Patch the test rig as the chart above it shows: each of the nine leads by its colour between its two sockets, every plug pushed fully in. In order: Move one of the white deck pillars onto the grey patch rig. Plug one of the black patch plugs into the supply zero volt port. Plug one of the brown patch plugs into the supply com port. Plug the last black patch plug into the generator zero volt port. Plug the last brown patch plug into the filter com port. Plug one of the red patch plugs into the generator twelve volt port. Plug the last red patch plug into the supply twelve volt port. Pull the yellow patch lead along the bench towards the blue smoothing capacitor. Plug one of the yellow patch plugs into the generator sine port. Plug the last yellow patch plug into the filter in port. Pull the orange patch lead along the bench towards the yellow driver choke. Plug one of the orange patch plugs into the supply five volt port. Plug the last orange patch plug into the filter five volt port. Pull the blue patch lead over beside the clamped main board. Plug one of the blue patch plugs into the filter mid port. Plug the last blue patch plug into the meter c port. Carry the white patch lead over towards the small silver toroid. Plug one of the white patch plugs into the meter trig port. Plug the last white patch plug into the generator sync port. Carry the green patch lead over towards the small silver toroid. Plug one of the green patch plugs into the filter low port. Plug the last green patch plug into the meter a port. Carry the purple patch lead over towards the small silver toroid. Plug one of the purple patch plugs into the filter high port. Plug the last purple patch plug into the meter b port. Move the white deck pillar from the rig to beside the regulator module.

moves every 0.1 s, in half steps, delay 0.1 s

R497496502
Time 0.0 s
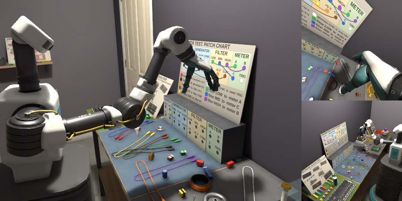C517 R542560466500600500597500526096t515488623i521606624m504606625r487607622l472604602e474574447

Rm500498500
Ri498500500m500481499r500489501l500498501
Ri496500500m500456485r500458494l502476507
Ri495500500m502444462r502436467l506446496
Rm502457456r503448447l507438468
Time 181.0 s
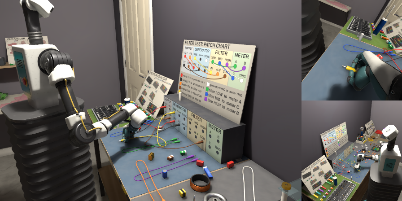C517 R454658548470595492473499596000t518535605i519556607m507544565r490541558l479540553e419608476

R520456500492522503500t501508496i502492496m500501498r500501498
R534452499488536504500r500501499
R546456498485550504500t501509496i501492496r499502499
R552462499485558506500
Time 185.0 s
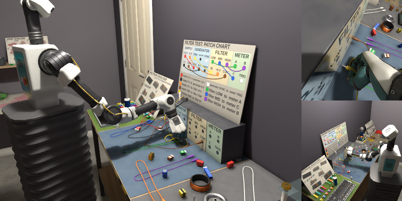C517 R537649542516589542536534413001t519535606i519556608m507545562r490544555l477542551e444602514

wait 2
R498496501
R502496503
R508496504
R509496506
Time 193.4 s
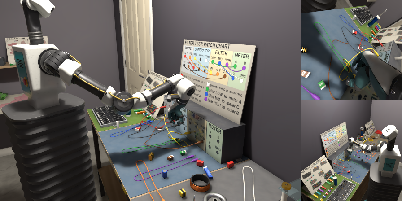C517 R528627531517598486438521576011t518529606i517565607m506543574r490540566l478540559e462583501

R494494502501482502500
hold
hold
hold
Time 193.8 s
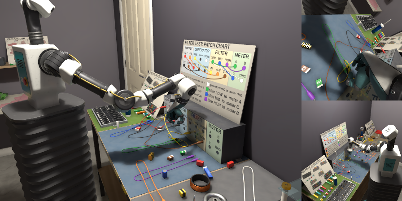C517 R528626531517598489430520569011t518529606i517565607m506543574r490540566l478540559e463582505

hold
B499501499
B492505489
B480514471
B469522455
B465525449
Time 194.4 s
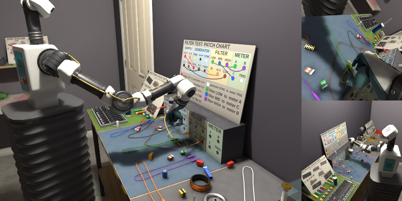C517 R525628525516598488432519571011t518529606i517565607m506543574r490540566l478540559e457582500

R485488496500500497500 B467523452
B477516467
hold
hold
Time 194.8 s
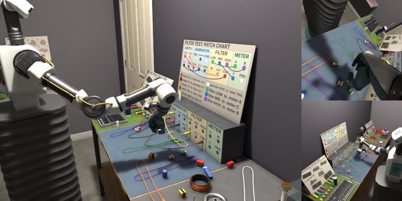C517 R501625501517598487443521579011t518529606i517565607m506543574r490540566l478540559e435582486

hold
hold
hold
hold
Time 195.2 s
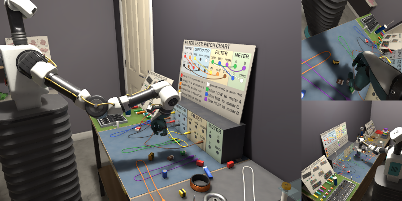C517 R505627502515598486443520580011t518529606i517565607m506543574r490540566l478540559e435582486

hold
hold
hold
hold
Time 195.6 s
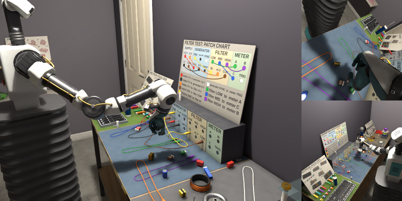C517 R503626501516598486443520579011t518529606i517565607m506543574r490540566l478540559e435582486

hold
R484508499501504504500
R472520499501508512500
R460540497501512519500
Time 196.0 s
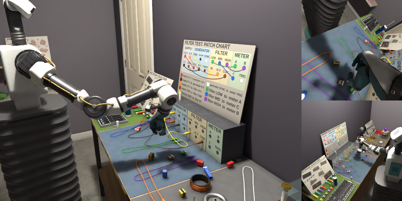C517 R503627501514598486443519580011t518529606i517565607m506543574r490540566l478540559e435582486

R453550497502514523500
R448558496502516526500
R448556496503516528500
R448548496501516529500
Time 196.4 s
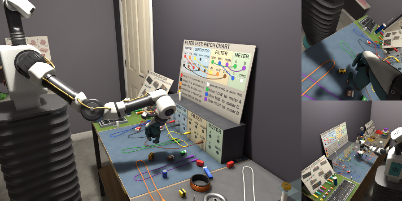C517 R494637501498599487448510585011t518529606i517565607m506543574r490540566l478540559e432585484

R450536497501512524500
R459530498500508520500
R469526498500504513500
R484514502500502507500
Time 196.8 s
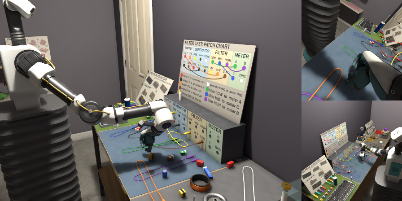C517 R485646500480597488455501589011t518529606i517565607m506543574r490540566l478540559e430587484

R493504500
hold
hold
hold
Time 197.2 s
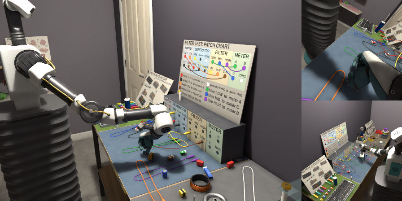C517 R483648500477597489456500590011t518529606i517565607m506543574r490540566l478540559e430587485

hold
hold
R494494499
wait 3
R477520492500502500500
